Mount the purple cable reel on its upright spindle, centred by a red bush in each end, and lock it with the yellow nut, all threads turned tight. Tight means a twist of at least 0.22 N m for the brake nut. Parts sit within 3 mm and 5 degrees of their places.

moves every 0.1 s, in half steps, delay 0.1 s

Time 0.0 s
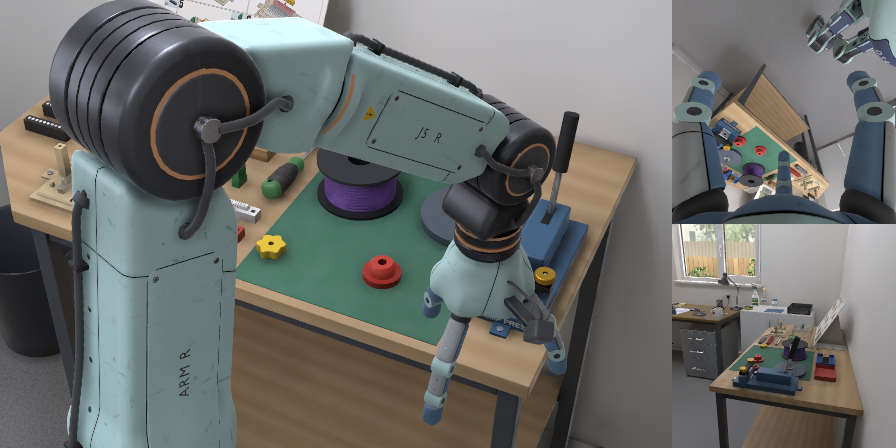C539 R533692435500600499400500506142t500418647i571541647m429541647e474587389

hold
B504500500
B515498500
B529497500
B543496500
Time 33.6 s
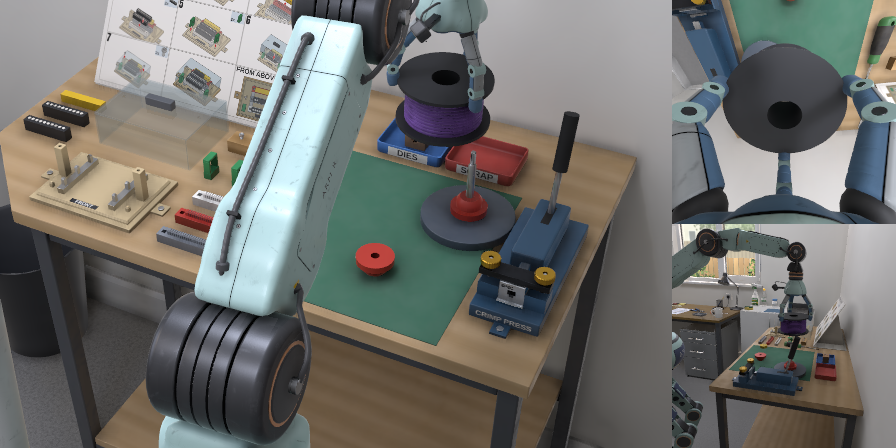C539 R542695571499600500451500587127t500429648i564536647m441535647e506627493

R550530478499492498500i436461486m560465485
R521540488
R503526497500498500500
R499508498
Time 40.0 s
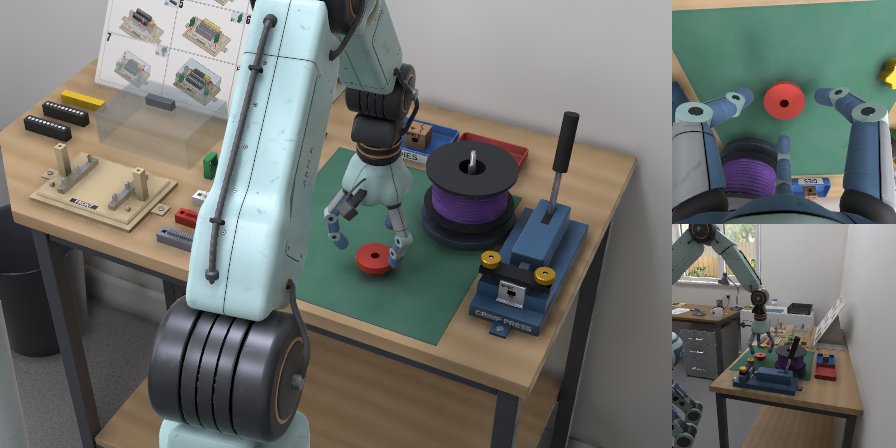C539 R513745540500600500447500585077t500453646i541523646m460523646e495616487

R500528500
R500514500
hold
hold
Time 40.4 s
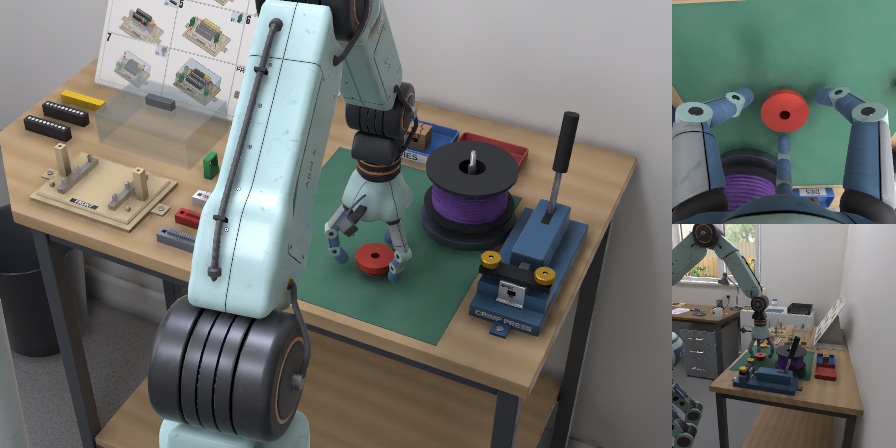C539 R513748540500600500447500585078t500453646i541523646m460523646e495618489

Rt500506500i495497500m505497500
Rt500512500i490494500m510494500
Rt500512500i490494500m510494500
Rt500512500i490494500m510494500
Rt500510500i490494500m510494500
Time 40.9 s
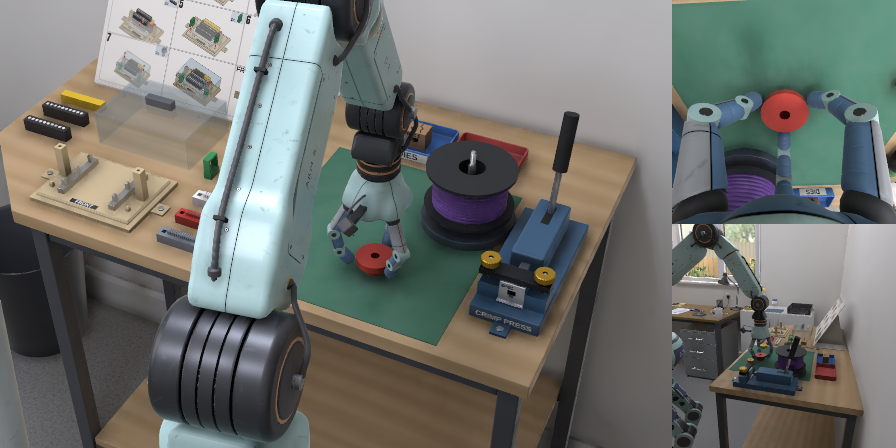C539 R513748540500600500447500585054t500466646i531518646m470518647e495618489

Rt500504499i493496498m507496498
Rt500512495i483490493m517490493
Rt500520491i474485486m526485486
R500498500t500521491i474485487m526486487
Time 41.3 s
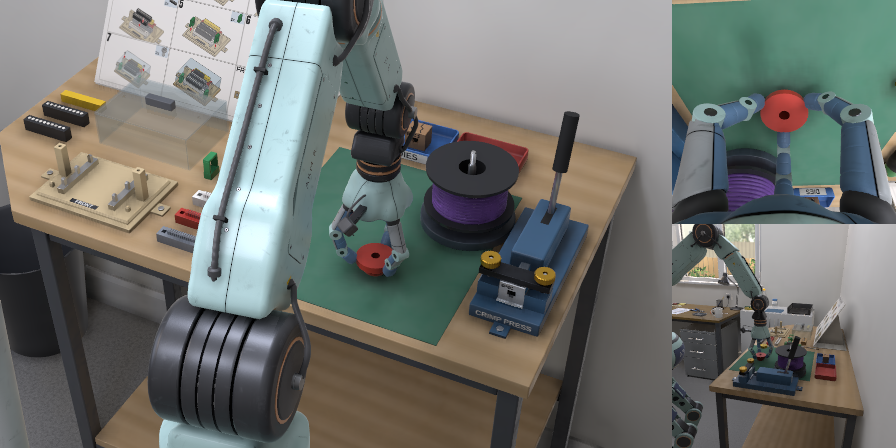C539 R513748540500600500447500585049t500468646i529517646m471516646e495618489

R500482500t500520492
R503460503500498500500i476485488
R513434512500494500500
R525416523500490500500
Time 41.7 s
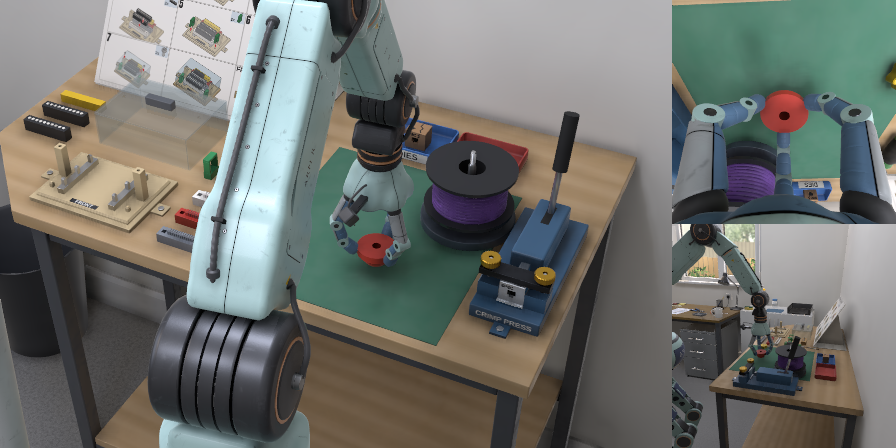C539 R514740541500600500446500584049t500468646i528517646m472516646e495614486

R540412535500486500500
R552418545500482500500
R562426555500482500500
R565434560499482498500
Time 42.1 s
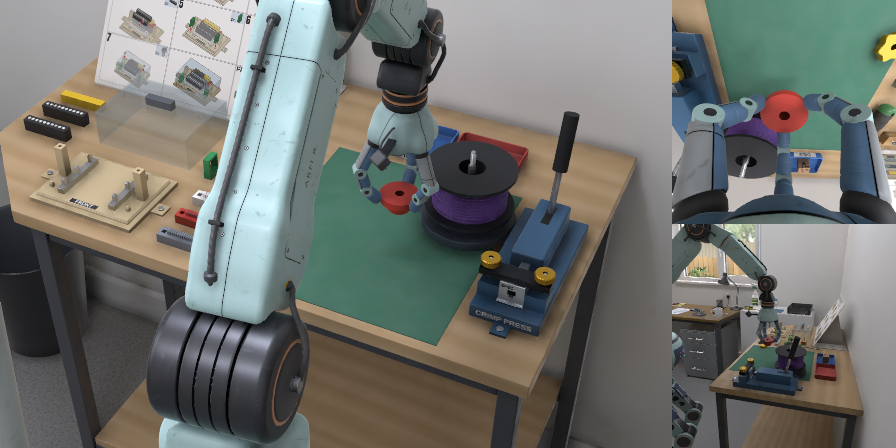C539 R523724549500600500437499578049t500468646i528516646m472516646e496612483

R569444563499480498500
R572450566500480500500
R575460569500482500500
R572470568502484499500
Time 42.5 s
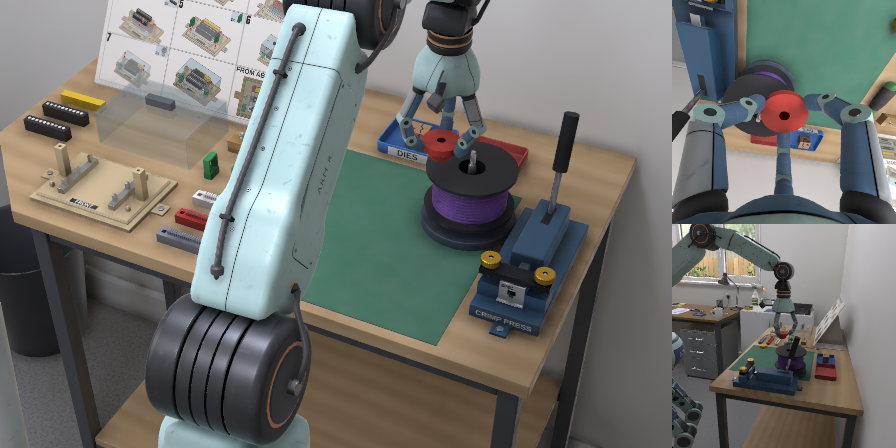C539 R540711565499600499426500567049t500468646i528516646m472516646e505623490

R560488555502488499500
R540506537502492499500
R521508518
R506502506
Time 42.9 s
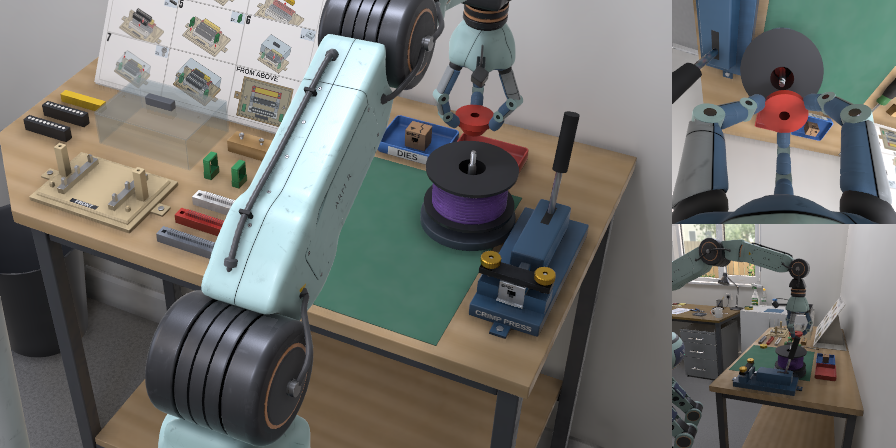C539 R550711574499600500421500562049t500468646i528516646m472516646e511637497

hold
hold
R499506484
R495512468
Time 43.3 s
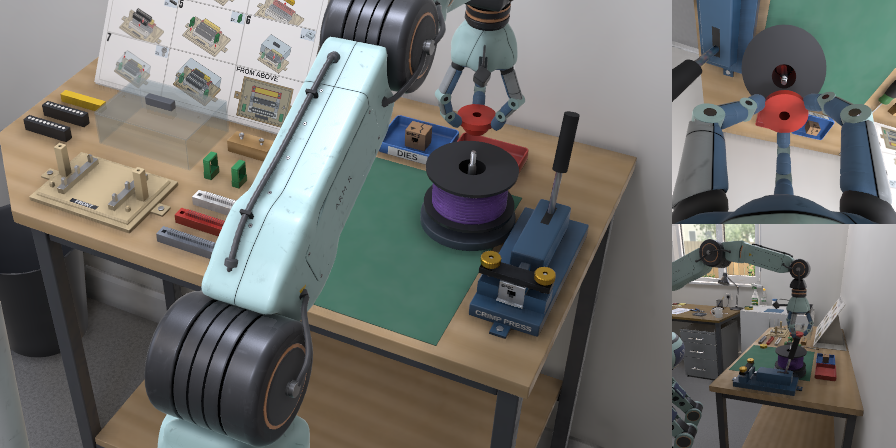C539 R550711572500600500421500562049t500468646i528516646m472516646e511635496

R495518472
R498522488
R499524498i476484488
R500524500
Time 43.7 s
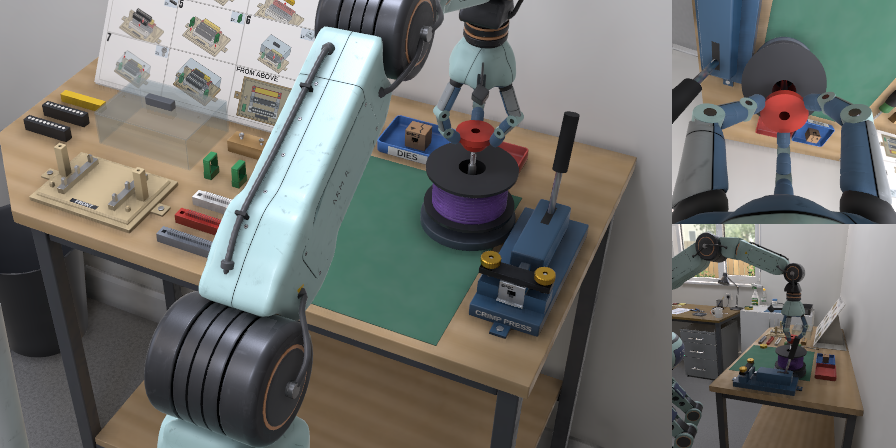C539 R549716569500600500421500562049t500468646i528516646m472516646e510631494

R500524500
R500528500
R500532500
R500534500
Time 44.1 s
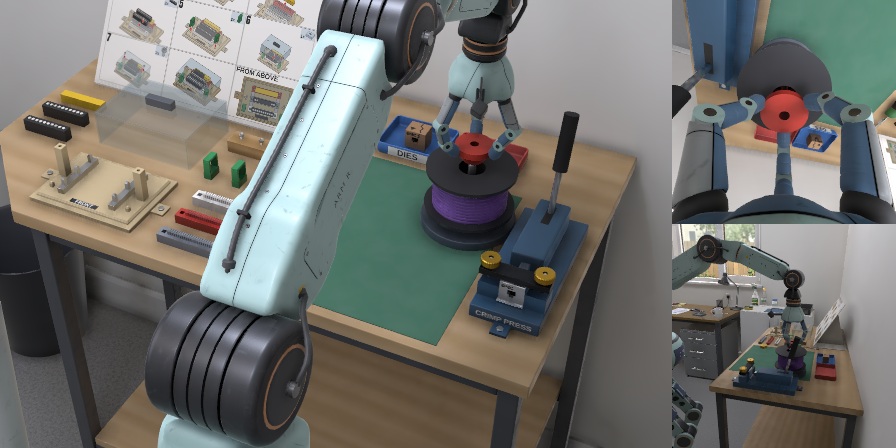C539 R549722569500600500421500562049t500468646i529516646m472516646e511633495

R500532500
R500528500
R500518500
hold
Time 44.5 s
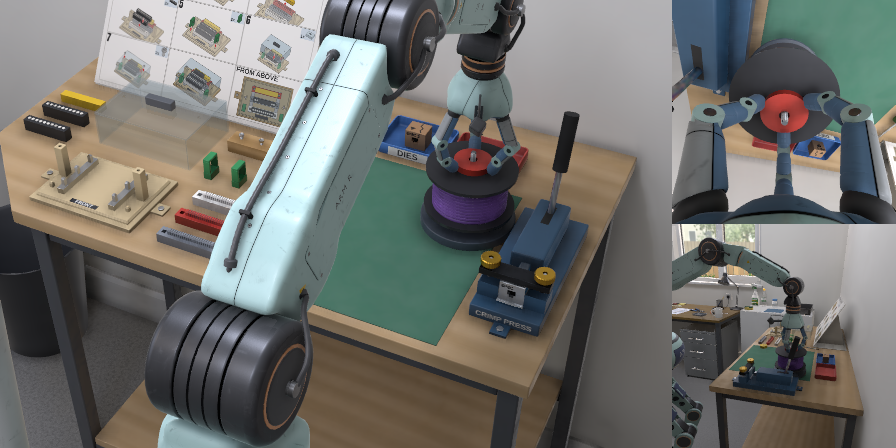C539 R549727569500600500421500562049t500468646i529516646m472516646e511635496

hold
Rt500515495i481488493m520490492
Rt500505498i493496498m507496498
Rt500499500i501500500m499500500
Rt500497500i503502500m497502500
Rt500496500i504502500m496503500
Rt500494500i505503500m495504500
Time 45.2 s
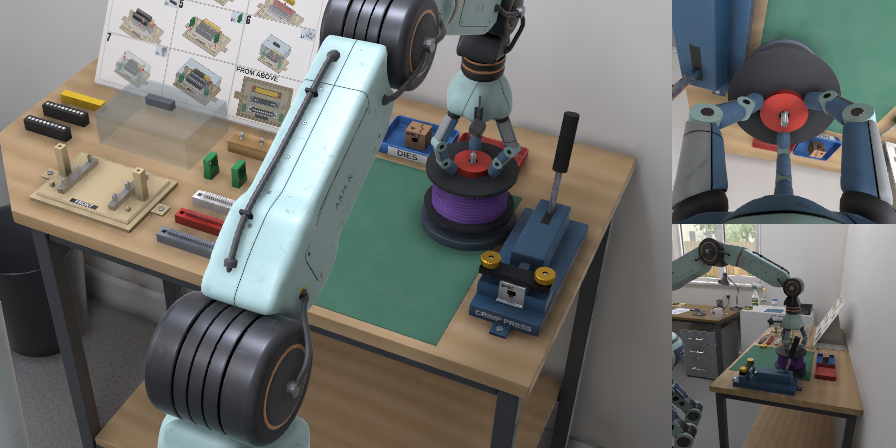C539 R549727569500600500421499562055t500465646i531517646m469517646e511635496

Rt500494501i505504501m495504501
Rt500495501i505504501m495503501
Rt500496501
Ri503503501m497502500
R500500500
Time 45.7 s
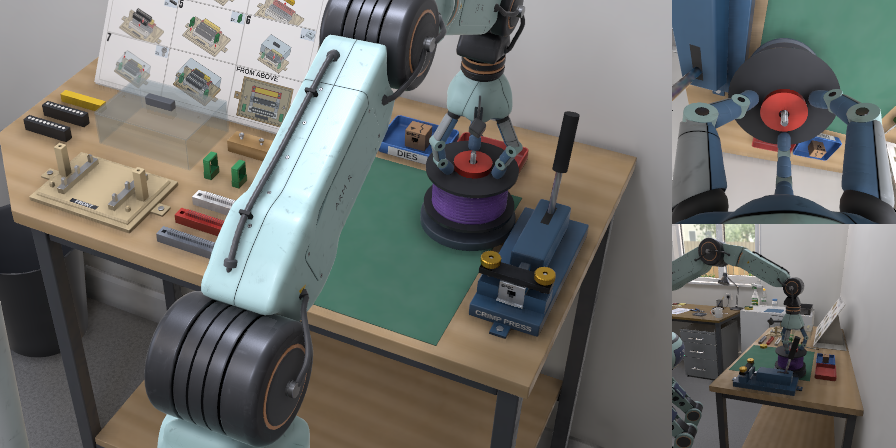C539 R549727569500600500421500562066t500459647i535520646m464521647e511635496

R500482500t500499500i501501501m500500499
R493462498t500507499i492496499m509495499
R461452490500498500500t500515497i483490495m518490496
R424458482500496500500t500521494i474485490m525485491
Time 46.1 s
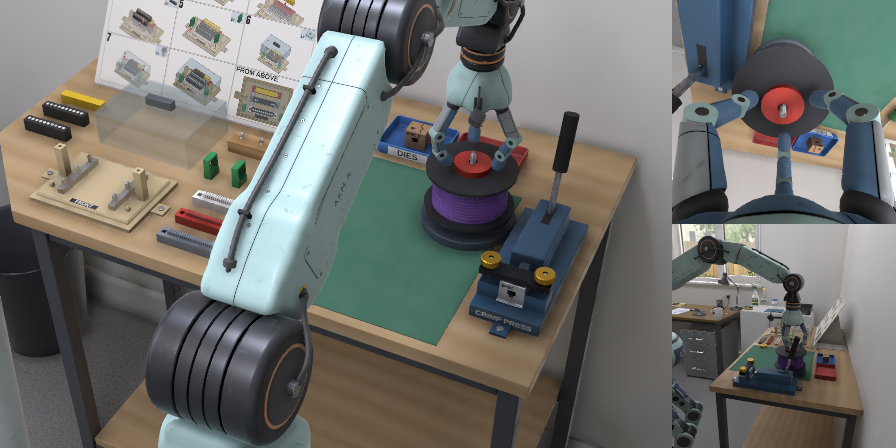C539 R546721568500600500421499561053t500464646i529517646m471517645e509630494

R398478476500494500500t500496501i505503501m495503501
R391500472500494500500
R386514472498492501500
R386520472498492501500
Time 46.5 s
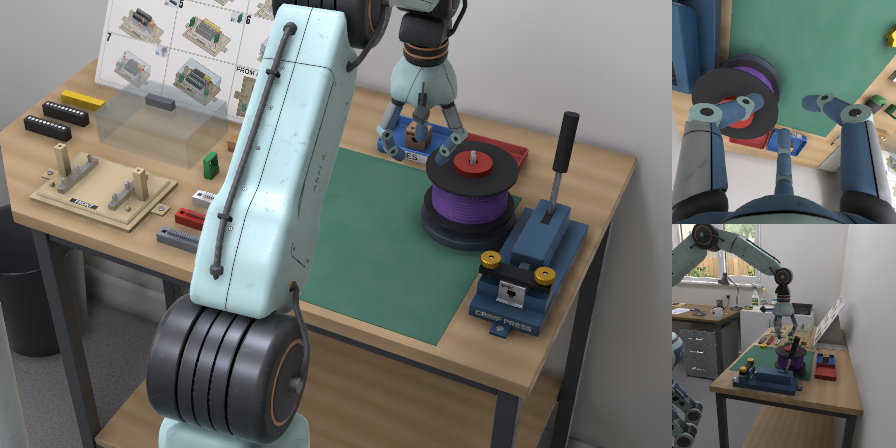C539 R523719562500600500418500557059t500462647i532519646m468518646e497618489

R386526472498492501500
R389530473500492500500t500499500
R389534473500494500500i501500500
R391536472499494503500m499500500
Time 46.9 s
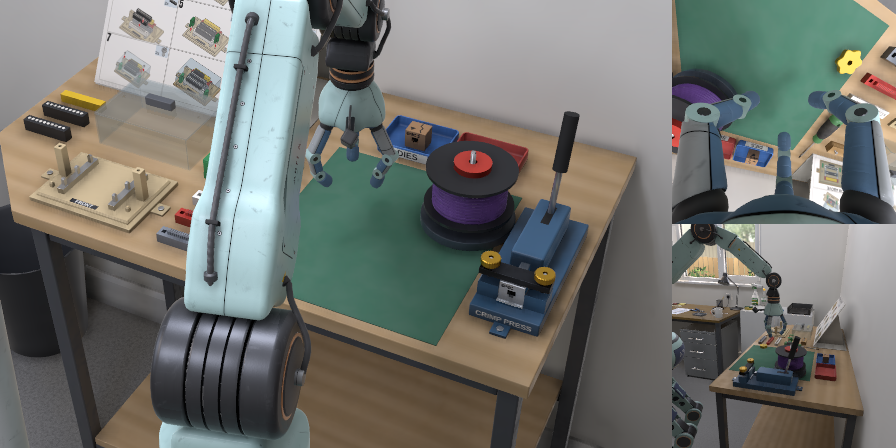C539 R499726556501600500415500553063t500460647i534520647m466520646e486613486

R393540474499492503500
R400544475
R421544481500496500500
R449538486500496500500
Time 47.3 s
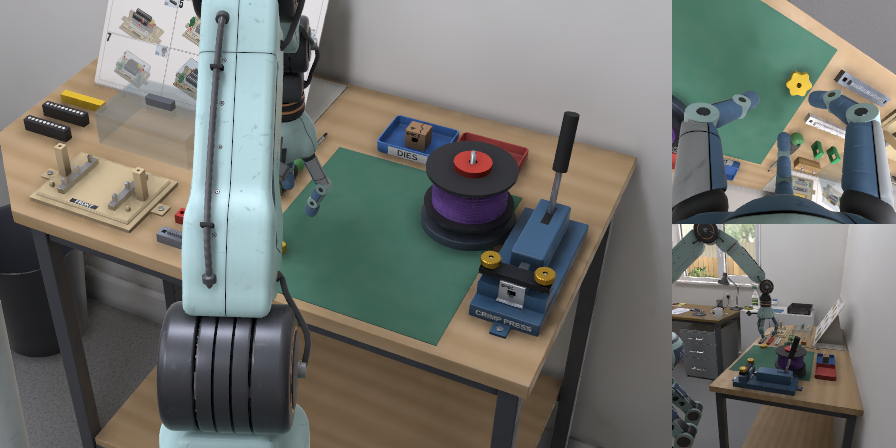C539 R478735551501600500413500549064t500460647i534520647m465520646e477613487

R474524492
hold
hold
hold
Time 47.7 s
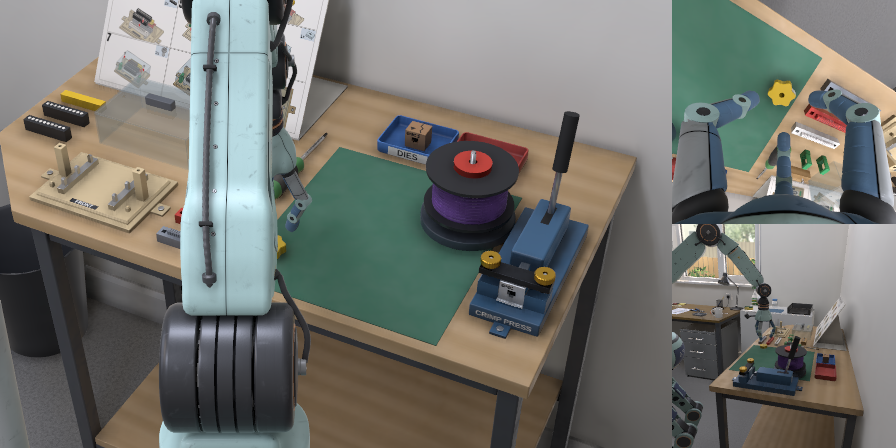C539 R475738550500600500412500548064t500460647i534520647m465520646e476614488

hold
R504520501
R506540500
R504552499
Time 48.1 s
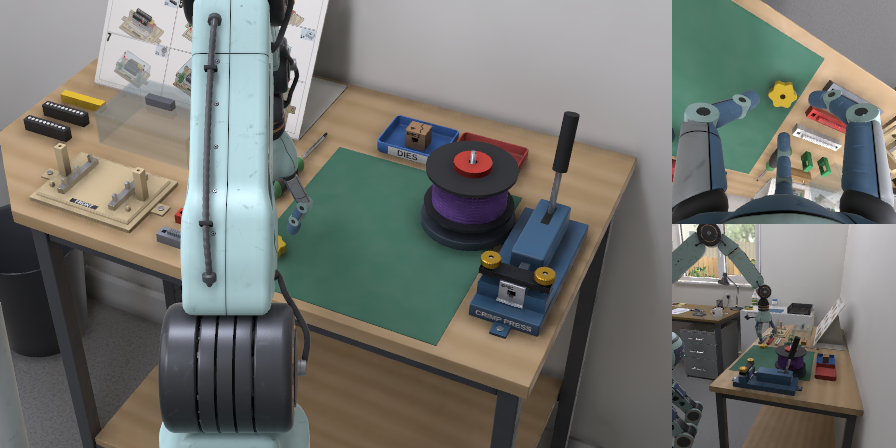C539 R475742550500600500412500548064t500460647i534520647m465520646e476616490

R502552499
R502542499
R500528500
R500514500
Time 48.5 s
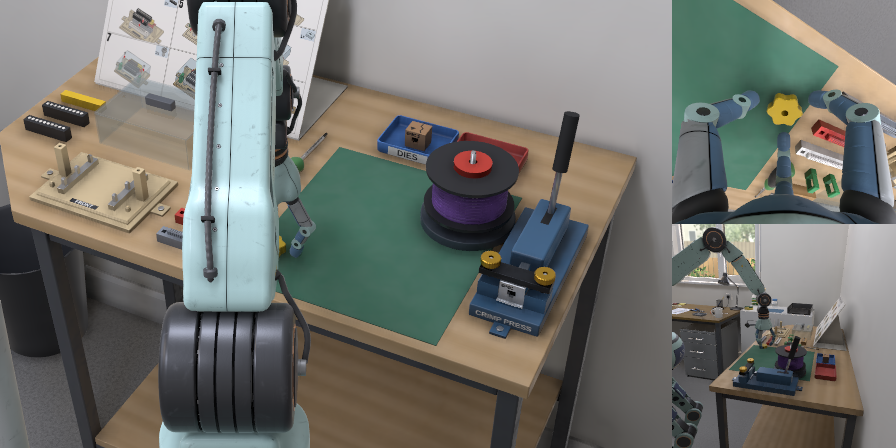C539 R476751550500600500412500548064t500460647i534520647m465520646e476621495

R500506500
hold
hold
Rt500506500i495497500m505497500
Rt500512500i490494500m510494500
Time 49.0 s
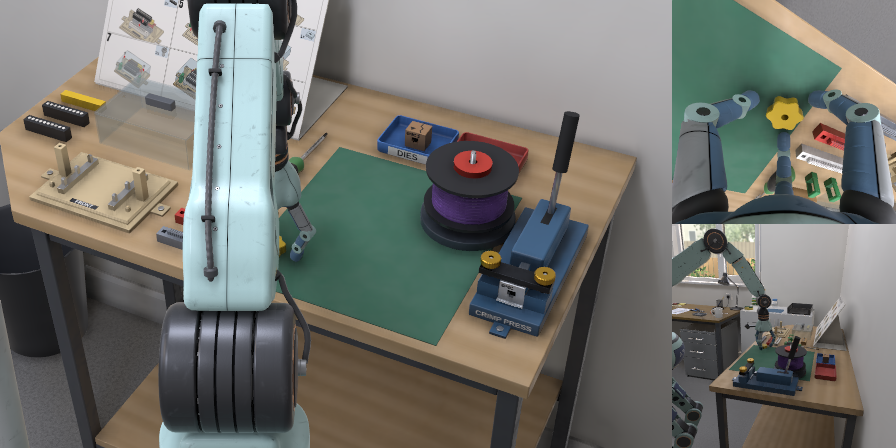C539 R476752550500600500412500548064t500460647i534520647m465520646e476622495

Rt500512500i490494500m510494500
Rt500513500i490494500m510494500
Rt500513500i490494500m510494500
Rt500509500i489494500m510494500
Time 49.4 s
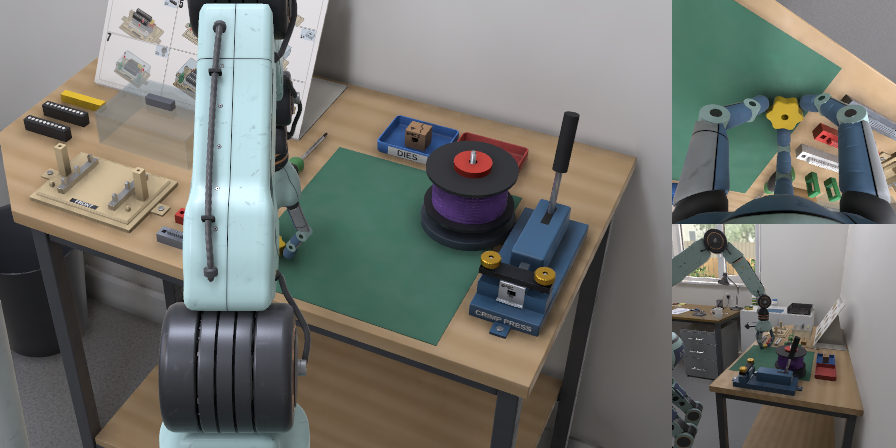C539 R476752550500600500412500548038t500475647i524514647m476514647e476622495

Rt500504497i494496497m506497497
Rt500512493i484489490m517490490
Rt500520488i475484483m526485483
R500500500t500522489i473484484m527485484
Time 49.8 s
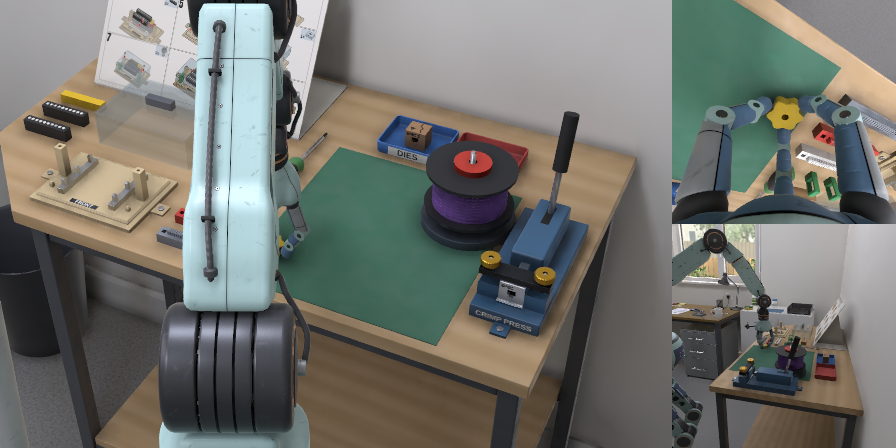C539 R476752550500600500412500548035t500476647i522513647m477512646e476622495

R500496500i474485485m526486485
R504482501
R514464504500498500500
R538446512500484500500
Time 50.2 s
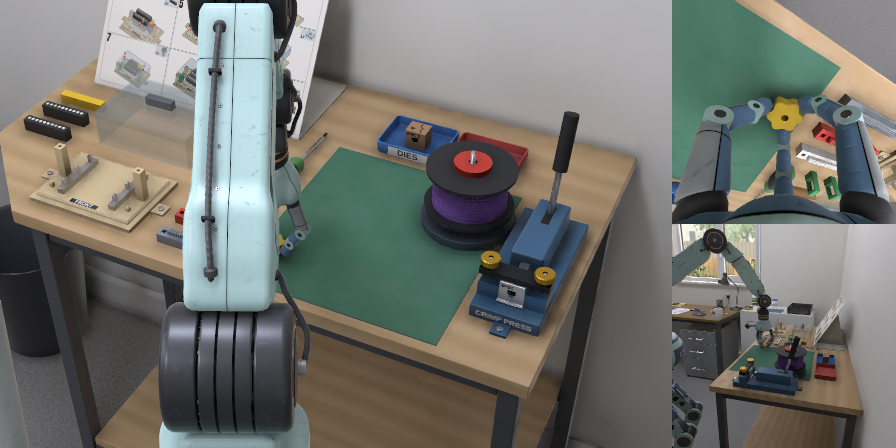C539 R476749550500600500412500548034t500476646i522513646m478512646e477619493

R564438520500468500500
R584438523500456500500
R593440525500448500500
R597444528500442500500
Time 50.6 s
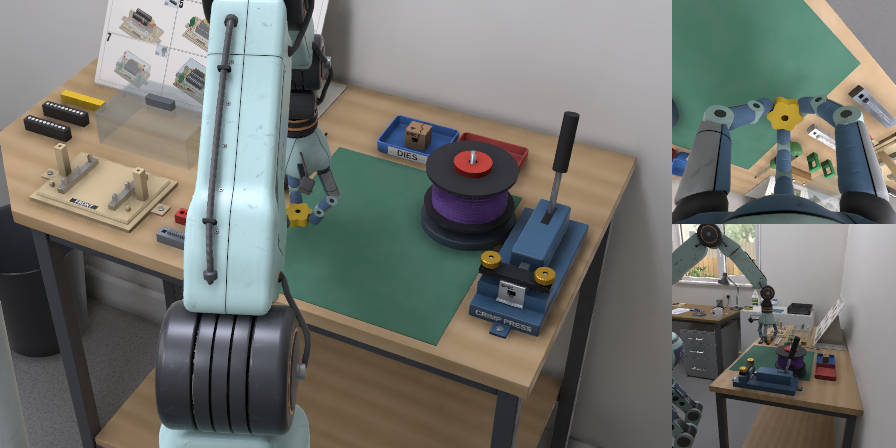C539 R491736554500600500403500524034t500476646i522513646m478512646e485615489

R597448528499440498500
R597452528499438498500
R599452529499436498500
R601456528499438498500
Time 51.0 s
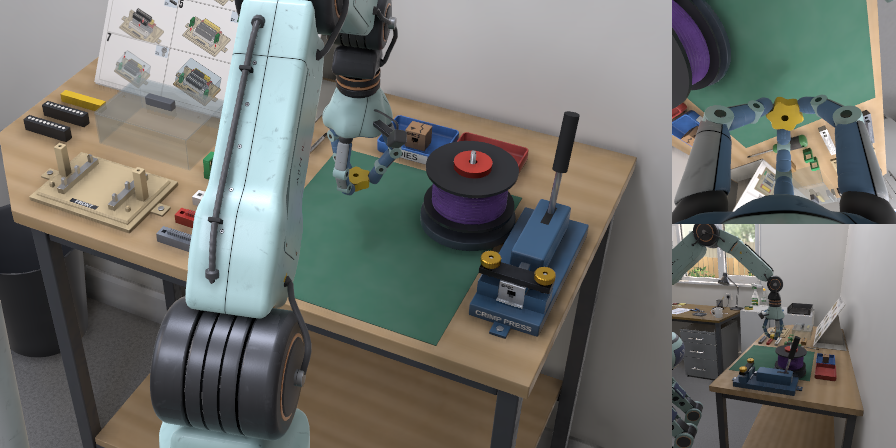C539 R512725560500600500402499479034t500476646i522513646m478512646e493617489

R602458530502440499500
R602462530502442499500
R598470527499448498500
R580486523499460498500
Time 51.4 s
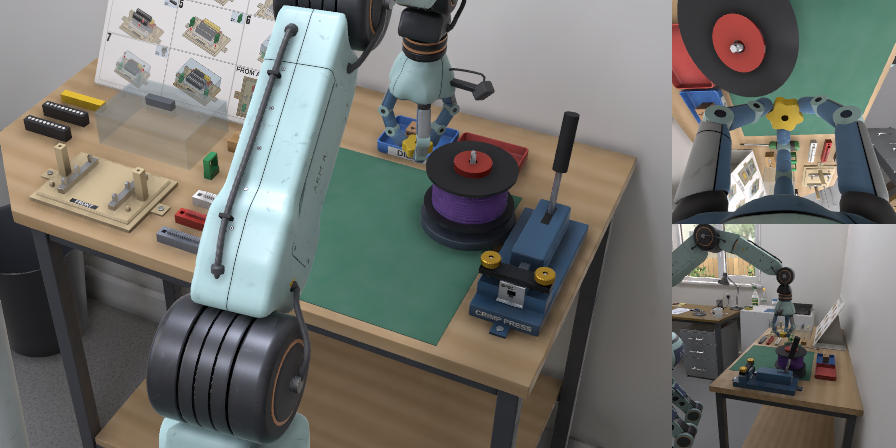C539 R534716567499600500421499439034t500476646i522513646m478512646e504625492

R557498516502474499500
R529502509502488499500
hold
hold
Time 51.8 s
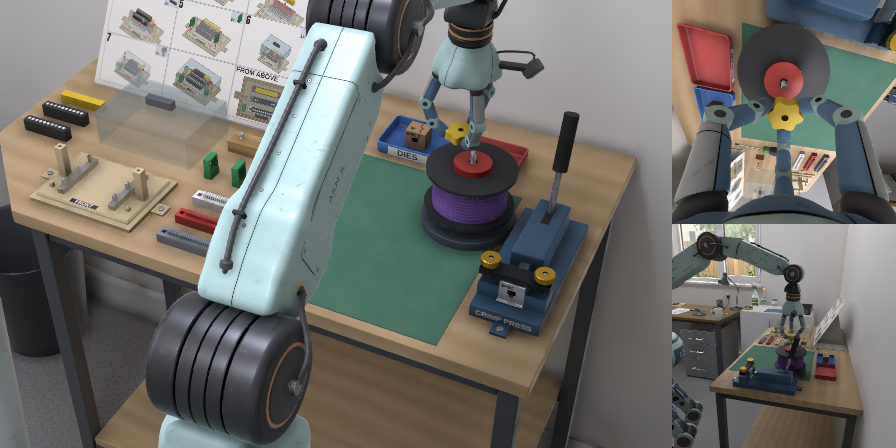C539 R544715570499600500432499427034t500476646i522513646m478512646e508630494

hold
hold
R520502495
R535506492
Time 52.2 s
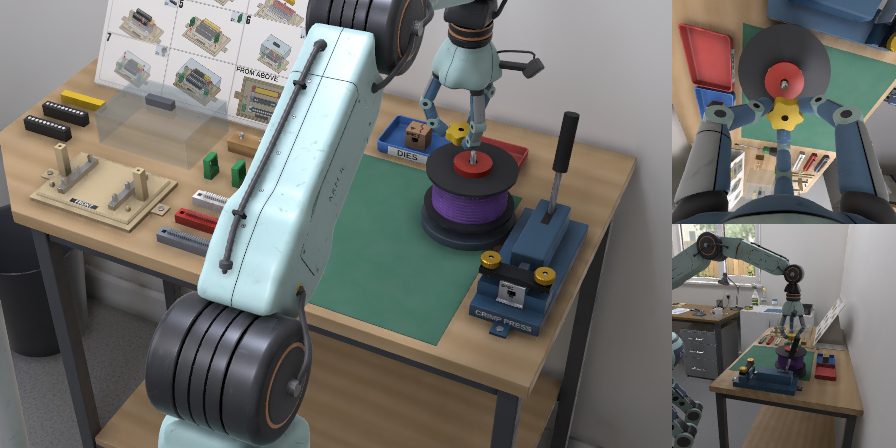C539 R544715570500600500432500427034t500476646i522513646m478512646e509630494

R530514494
R512520498
R502522499
R500522500
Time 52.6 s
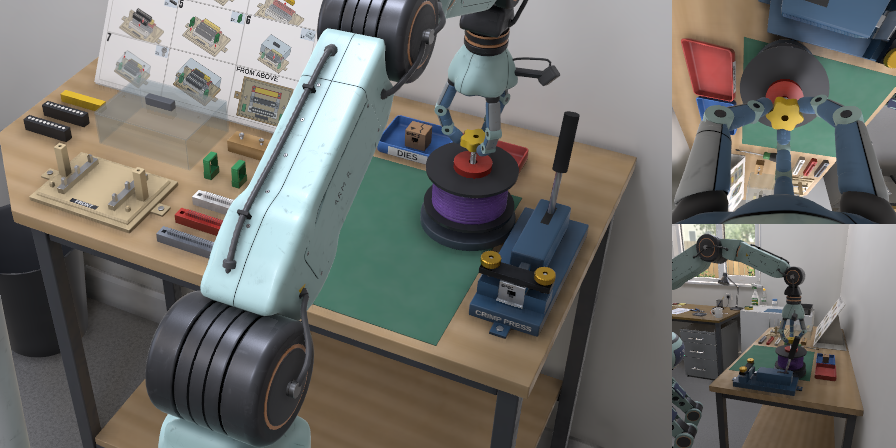C539 R549718569500600500431500427034t500476646i522513646m478512646e511633495

R500514500
Ri475483485m527487485
hold
hold
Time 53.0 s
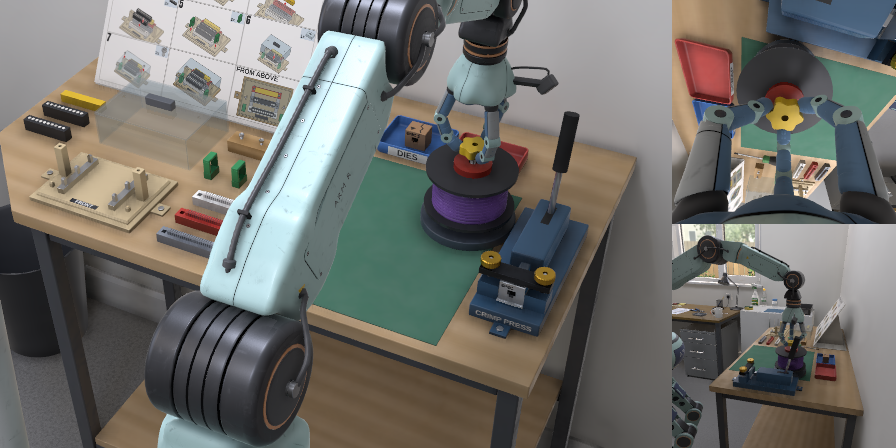C539 R549721569500600500431500427034t500476646i522513646m478513646e511633495

R500506500t500518492i477486487m523488487
R500510500t500517493i479487489m521489489
R500512500500506500500t500515494i480488490m520490490
R500510500500522500500i481488491m519490491
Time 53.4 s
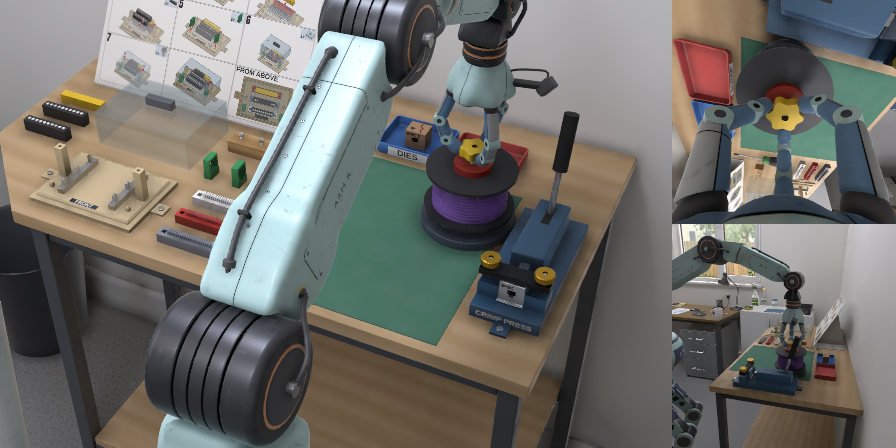C539 R549722569500600500431500427034t500476646i522513646m478513646e511634495

R502506499500560500500t500514494i482489491m518491491
R502502499500596500500i483489491
R502502499500616500500t500513495m517491492
R501502497500620500500i483490492
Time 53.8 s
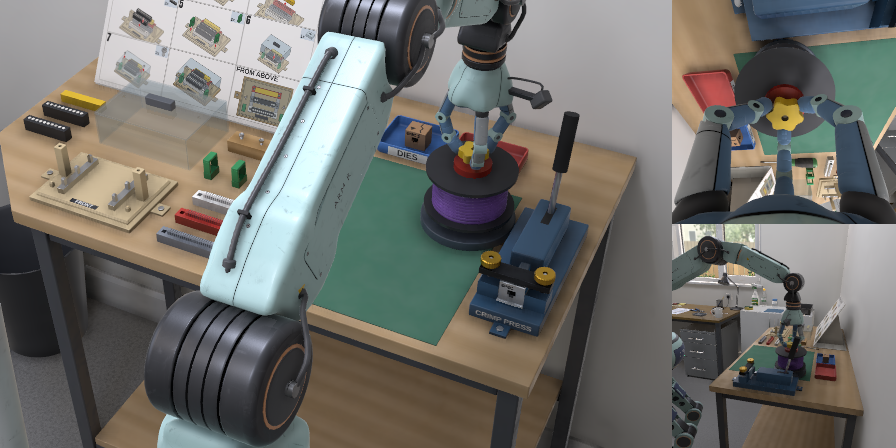C539 R549723569500600500404500471035t500476646i523513646m478513646e511634495

R501502497501618502500
R499502498501618502500m516490492
R499502498501620502500
R499502498498618501500
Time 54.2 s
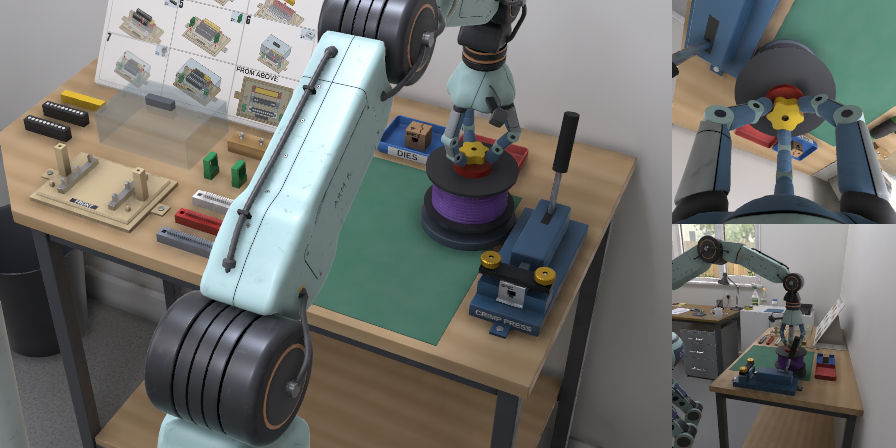C539 R549723568500600500417500556035t500476646i523513646m478513646e511633495

R500502500498620501500
R498502501501618502500
R498502501503618501500
R498502501501618502500
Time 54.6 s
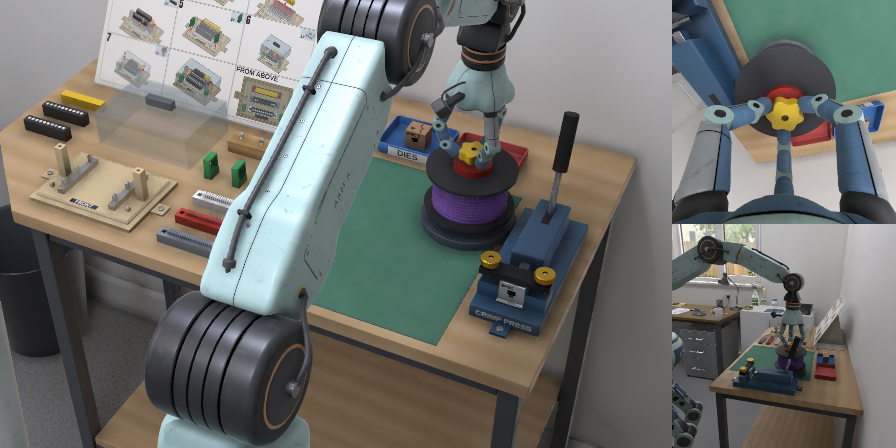C539 R549723568500600500490500600035t500476646i523513646m478513646e511633495

R498502501500618500500
R499502503500618500500
R499502503501618502500
R501502502501620502500
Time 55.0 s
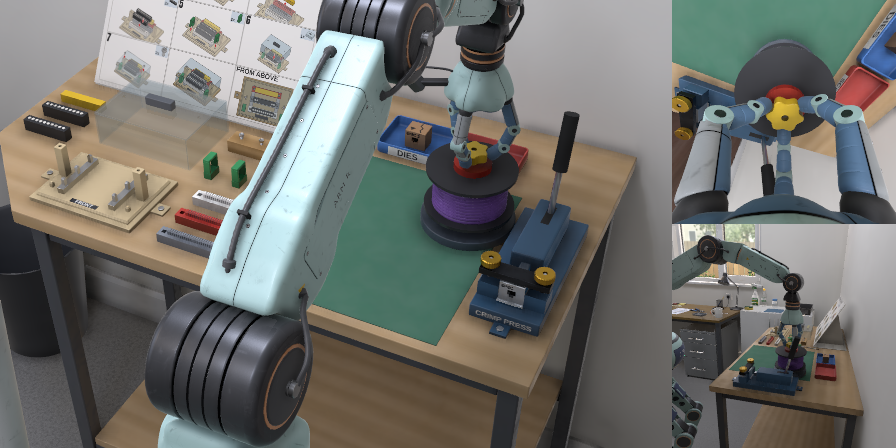C539 R549723568500600500571500571035t500476646i523513646m478513646e511633495

R501502502500620500500
R501502502500618500500
R501502502501618502500
R501502502501616502500
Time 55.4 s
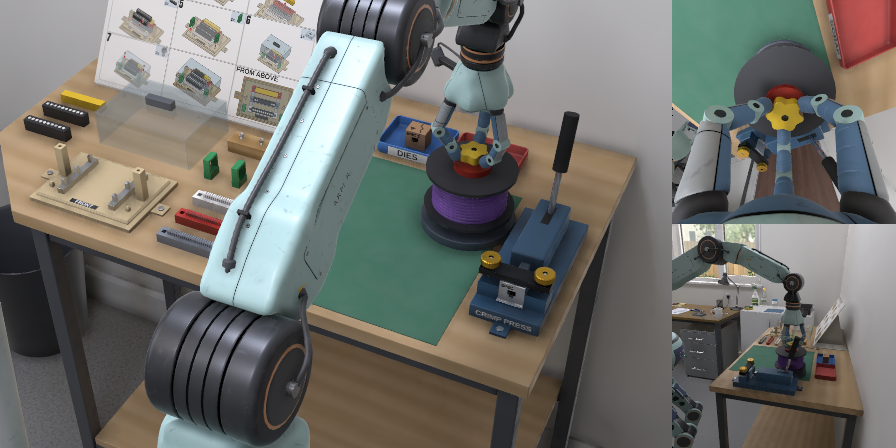C539 R549723568500600500599500490035t500476646i523513646m478513646e511634495

R501502504500618500500
R503502503500620500500
R503502501500618500500
R503502501500618500500
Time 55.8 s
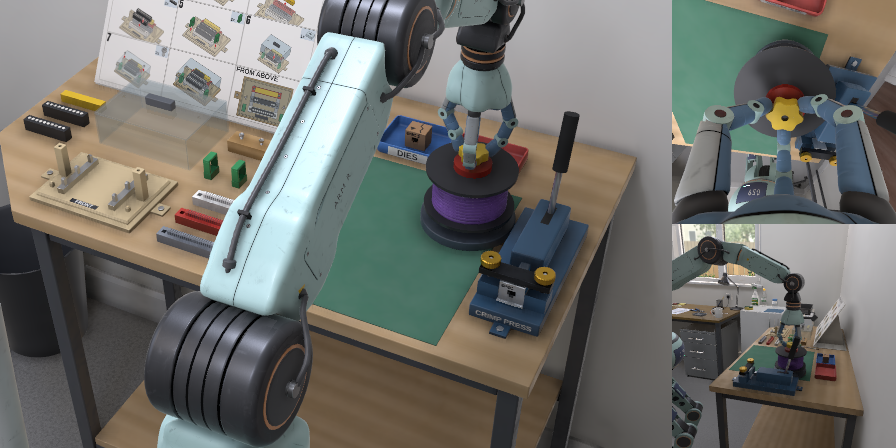C539 R549723569500600500555500417035t500476646i522513646m478513646e511634495

R503502501500618500500
R503502501500608500500
R503502501500568500500
R502502499500526500500
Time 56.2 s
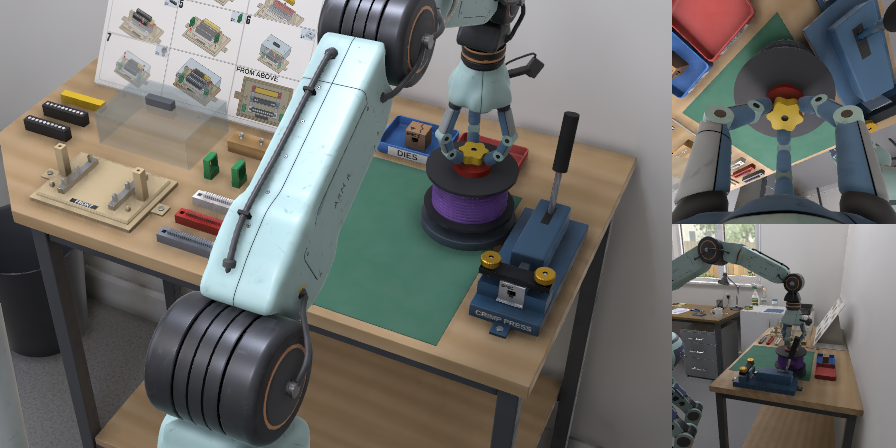C539 R549723569500600500478500402035t500476646i522513646m478513646e511634495

hold
hold
R503502501500494500500t500510496i487493494m512493495
R503502501500486500500t500503499i496498499m504498499
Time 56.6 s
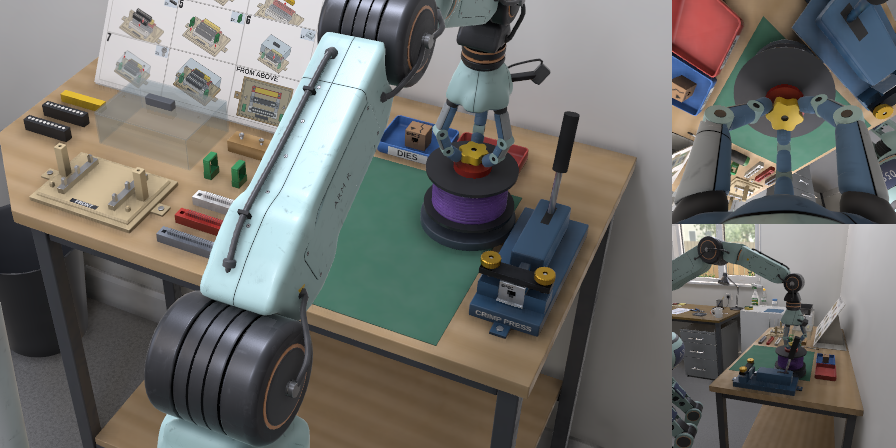C539 R549723569500600500473500404035t500476646i522513646m477513646e511634495

R502502499500482500500t500499500i501500500m499500500
R500502500500474500500t500496500i503501500m498502500
R500502500500440500500t500495500i505501500m497503500
R500500500499402498500t500493500i506503500m496504500
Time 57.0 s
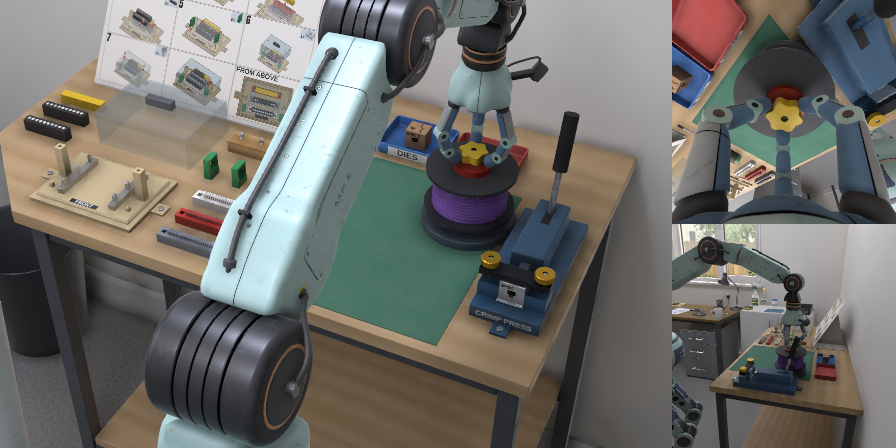C539 R549723569500600500491500400040t500473647i524514646m475514646e511634495

R500498500501384497500t500495500i504502500m497502500
R500498500500382500500i502501500m499501500
R500500500500382500500
R500500500500382500500
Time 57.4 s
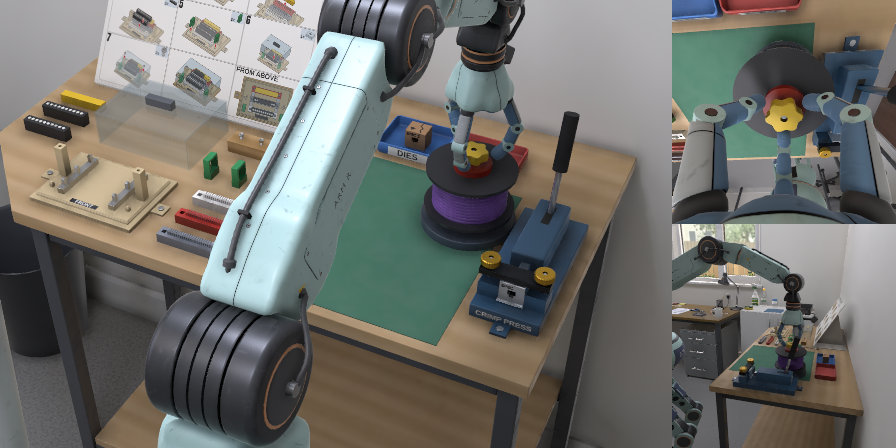C539 R549723569500600500568500427049t500467647i528516646m472516646e511634495

R499500498500382500500
R499500498500382500500
R500500500500382500500
R500498500502382499500
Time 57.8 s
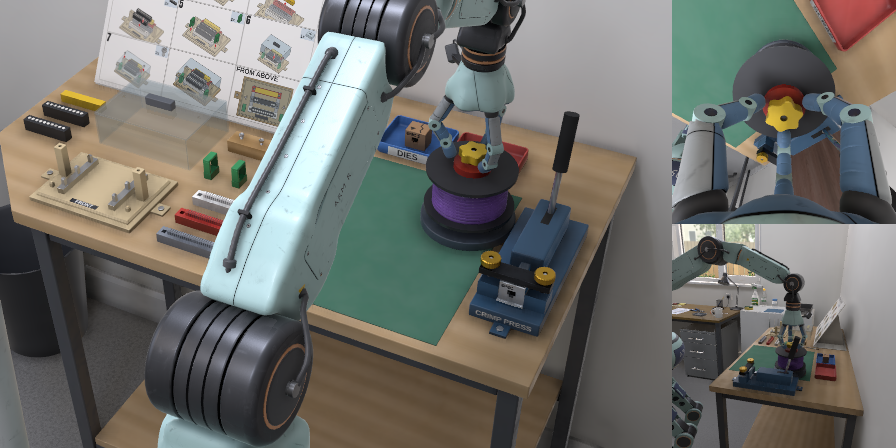C539 R549723568500600500600500506049t500467647i528516646m472516646e511634495

R500500500501380497500
R500500500499382498500
R500500500497382499500
R500500500500384500500
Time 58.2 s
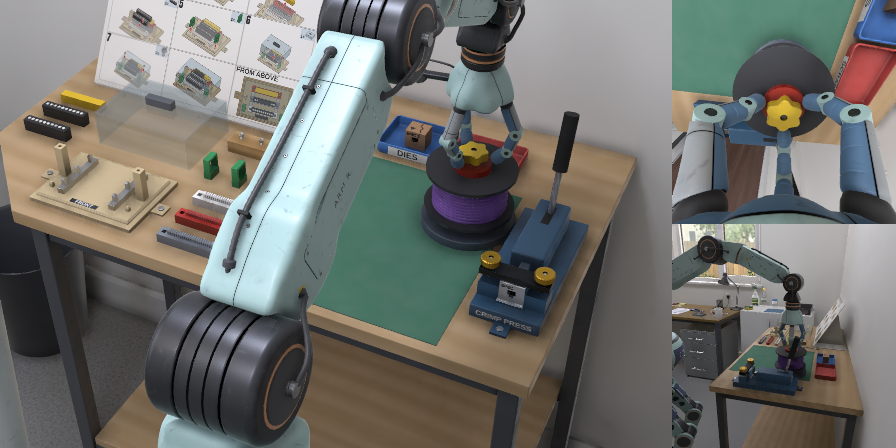C539 R549723568500600500558500581049t500467647i528516646m472516646e511634495

R500500500500382500500
R500500500500382500500
R500500500499380498500
R500500500499382498500
